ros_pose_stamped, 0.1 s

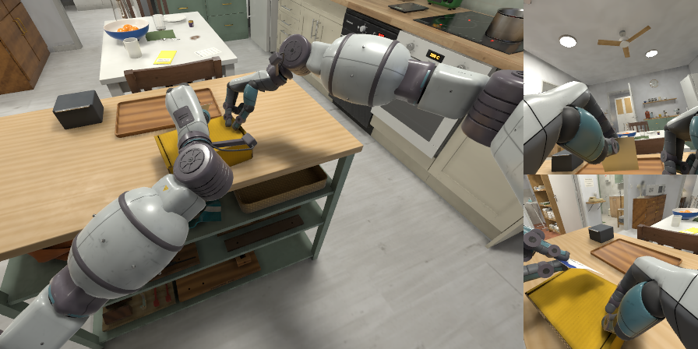R 811 -210 93, -27 50 -82, 89 47 -1, 0, tips 21 45 153, 24 70 155, 8 55 93. L 789 -110 182, 83 -26 -50, -56 -30 -78, 0, tips 21 -47 153, 25 -63 155, 9 -56 80. Base. Camera 216 -33 516, 63 -28 -72, -41 -91 0
right_pose: {position: {x: 0.8113, y: -0.2102, z: 0.0932}, orientation: {x: -0.494, y: -0.816, z: -0.152, w: 0.258}}
right_gripper: {position: 0.0000}
right_thumb: {thumb_x: 0.0215, thumb_y: 0.0455, thumb_z: 0.1531}
right_index: {index_x: 0.0244, index_y: 0.0703, index_z: 0.1553}
right_middle: {middle_x: 0.0084, middle_y: 0.0545, middle_z: 0.0932}
left_pose: {position: {x: 0.7887, y: -0.1101, z: 0.1824}, orientation: {x: -0.660, y: 0.560, z: -0.461, w: 0.197}}
left_gripper: {position: 0.0000}
left_thumb: {thumb_x: 0.0210, thumb_y: -0.0470, thumb_z: 0.1532}
left_index: {index_x: 0.0253, index_y: -0.0626, index_z: 0.1545}
left_middle: {middle_x: 0.0088, middle_y: -0.0556, middle_z: 0.0798}
base: {forward: 0.0000, left: 0.0000, turn_left: 0.000}

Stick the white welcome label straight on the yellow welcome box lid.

right_pose: {position: {x: 0.8115, y: -0.2099, z: 0.0871}, orientation: {x: -0.494, y: -0.816, z: -0.152, w: 0.258}}
right_gripper: {position: 0.0004}
right_thumb: {thumb_x: 0.0166, thumb_y: 0.0435, thumb_z: 0.1532}
right_index: {index_x: 0.0244, index_y: 0.0702, index_z: 0.1553}
right_middle: {middle_x: 0.0084, middle_y: 0.0546, middle_z: 0.0931}
left_pose: {position: {x: 0.7914, y: -0.1064, z: 0.1663}, orientation: {x: -0.667, y: 0.554, z: -0.458, w: 0.197}}
left_thumb: {thumb_x: 0.0238, thumb_y: -0.0543, thumb_z: 0.1512}
left_index: {index_x: 0.0254, index_y: -0.0592, index_z: 0.1534}
left_middle: {middle_x: 0.0088, middle_y: -0.0556, middle_z: 0.0799}
base: {forward: 0.0001, left: -0.0001, turn_left: 0.000}
